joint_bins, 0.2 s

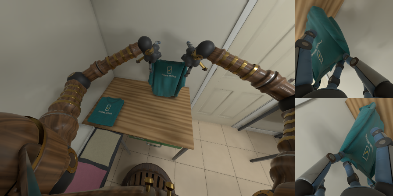R joints 43 85 -79 108 45 -74 -33, 875 -153 1305, 77 7 -63, -12 99 -3, 0, tips 0 -10 182, 115 0 177, -1 8 183, -129 0 171. L joints 36 77 -71 104 40 -79 -41, 885 93 1303, 77 -14 -63, 20 98 3, 0, tips 0 9 183, 115 0 177, -1 -10 184, -115 0 177. Torso joints 454. Base. Head 11 49. Camera 116 14 1695, 64 12 -76, 18 -98 0

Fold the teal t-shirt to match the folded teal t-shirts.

132 123 124 139 126 122 133 0 128 128 128 128 128 128 128 128 128 128 128 128 133 122 125 139 128 122 132 0 128 128 128 128 128 128 128 128 128 128 128 128 128 128 128 128 128 128
